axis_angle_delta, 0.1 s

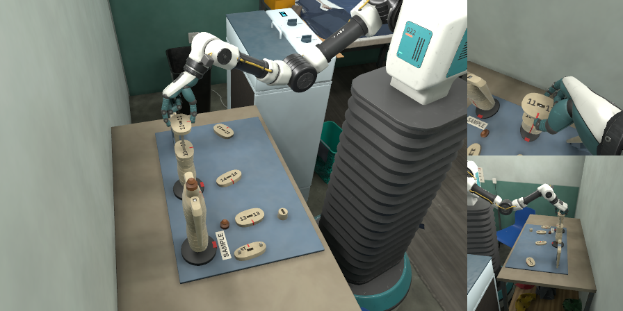R 690 -239 299, 11 38 -92, 96 -27 1, 35, tips 15 13 124, 15 81 125, 6 45 62, -10 42 56, -22 42 51. Base. Camera 994 606 979, -36 -64 -68, -87 50 0

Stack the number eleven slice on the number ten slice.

position: 0.0 0.0 -0.5; rotation: -0.28 -0.96 -0.04 0.1; gripper: 2.0; thumb: 0.1 1.5 -0.2; index: 0.1 -1.5 -0.2; middle: 0.0 0.0 0.0; ring: 0.0 0.0 0.0; little: 0.1 -0.1 0.1
base: 0.0 0.0 0.0
